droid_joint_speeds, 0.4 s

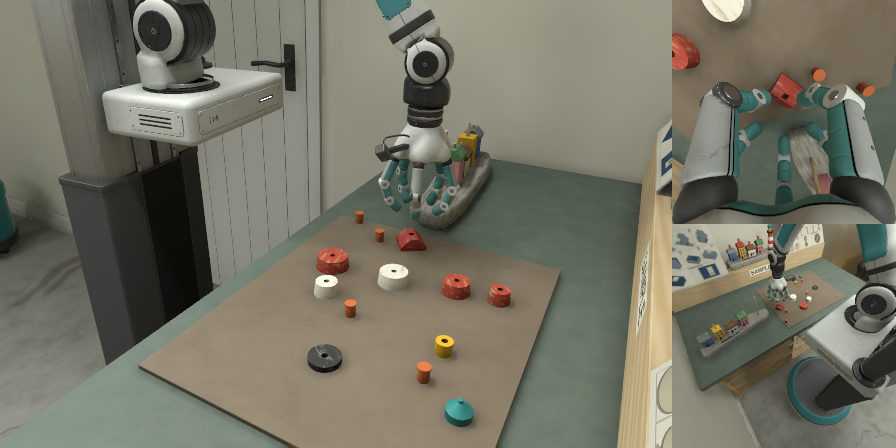R joints -5 31 115 0 34 -96, 532 44 913, 0 0 -100, -18 98 0, 59, tips 0 -38 146, 35 -11 146, 22 31 147, -21 30 146, -35 -12 146. Torso joints 730. Base. Camera 741 -794 1292, -36 82 -44, 91 41 1

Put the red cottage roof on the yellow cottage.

[0.00, 0.19, -0.03, -0.04, -0.16, 0.02, 0.63, 0.000, 0.000, 0.000, 0.000, 0.000, 0.000, 0.000, 0.000, 0.000, 0.000, 0.000, 0.000, 0.000, 0.000, 0.000, 0.000, 0.000, 0.000, 0.000]
